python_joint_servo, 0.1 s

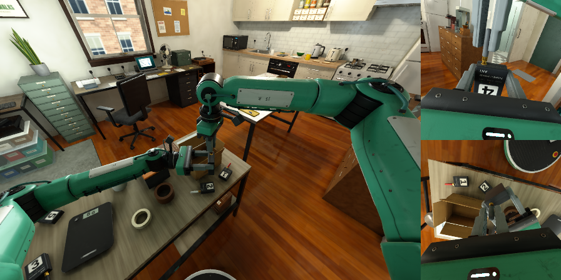R joints 104 20 -91 102 -76 92 -164, 516 -3 362, -1 -1 -100, -91 41 0, 16. L joints 57 47 -74 113 -23 28 -91, 499 0 306, -1 -100 1, -100 1 0, 54. Torso joints 659. Base. Head 0 40. Camera 141 1 710, 76 0 -65, 0 -100 0
right.servo_j([1.813, 0.343, -1.587, 1.777, -1.333, 1.598, -2.859])
right.gripper.move(0.016)
left.servo_j([0.989, 0.818, -1.297, 1.972, -0.408, 0.483, -1.585])
left.gripper.move(0.054)
torso.move(0.659)
base.move(0.000, 0.000, 0.000)
head.move(-0.001, 0.698)

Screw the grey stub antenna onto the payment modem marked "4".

right.servo_j([1.815, 0.344, -1.587, 1.782, -1.336, 1.597, -2.857])
right.gripper.move(0.014)
left.gripper.move(0.045)
head.move(0.001, 0.698)
